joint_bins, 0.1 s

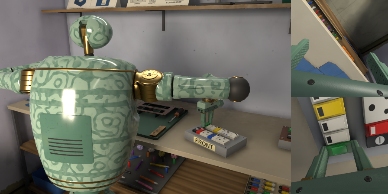R joints 126 91 -123 113 114 -96 1, 401 -472 63, 0 0 -100, -77 64 0, 43. L joints 83 74 -65 120 128 -119 108, 437 352 126, 0 0 -100, -37 93 0, 110. Torso joints 214. Base. Camera -817 -398 595, 93 18 -31, 18 -98 -2

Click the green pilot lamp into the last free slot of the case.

127 128 127 128 126 130 127 79 128 128 128 128 128 128 128 255 128 128 128 128
